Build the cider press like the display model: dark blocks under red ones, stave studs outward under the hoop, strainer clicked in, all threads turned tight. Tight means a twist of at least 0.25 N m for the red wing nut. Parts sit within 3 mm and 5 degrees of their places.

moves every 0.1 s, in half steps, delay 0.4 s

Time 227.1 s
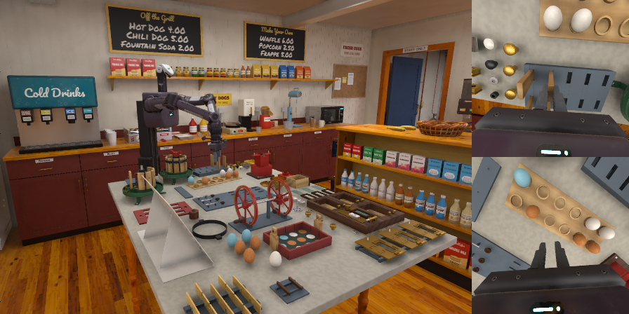C513 R466616727500600500528500596018e396516727 L465630801500600500420500440010e444518861

R492498526500504500500 L502390515
R490498548500510500500 L507394531
R486496577499516498500 L519414557
R481498603500520500500 L527438582
R480498616500522500500 L534464601
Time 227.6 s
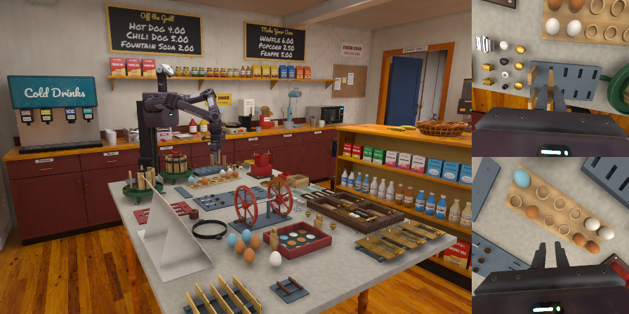C513 R465617728500600500529500596018e396516727 L465610801500600500420500440010e444508865

R480498620498524501500 L540484611e498482577
R480498623500524500500 L542494613e496488573
R477500622500524500500 L539496612e498504577
R477498620500524500500 L539498612e496514578
R477498620500524500500 L539498612e492514571
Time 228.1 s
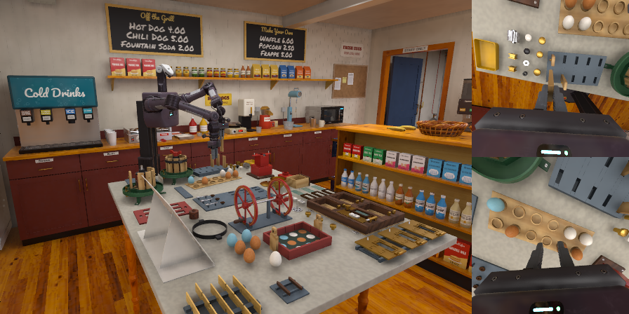C513 R461616753500600500545500589029e397516728 L472593821500600499420500440010e444495883

R479498621500524500500e540510557 L535496603e492520564
R477498620500524500500e541496571 L531496592e491516550
R477500615501524502500e539496575 L523498568e493510530
R479500607503522501500e532504572 L515496543
R482500589502518499500e526500569 L505496520
